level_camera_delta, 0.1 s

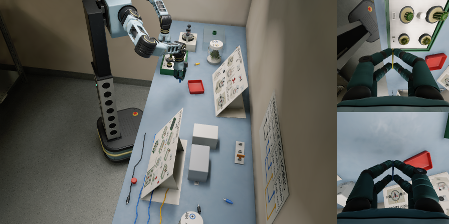R 104 1257 1544, 8 100 -3, 40 0 92, 0, tips 19 -7 131, 19 8 131, -19 7 131, -19 -8 131. L -1 1257 1833, -3 98 -17, 99 0 -16, 0, tips 19 7 131, 19 -8 131, -19 -8 131, -19 7 131. Base. Camera 1425, 2 71 70, 100 -2 0

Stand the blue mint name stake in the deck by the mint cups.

R503502498500500500500t500505498i500493497m500494497r500506497 L503501498500500500500t500497499i500507497m500506497r500494497 B498502500
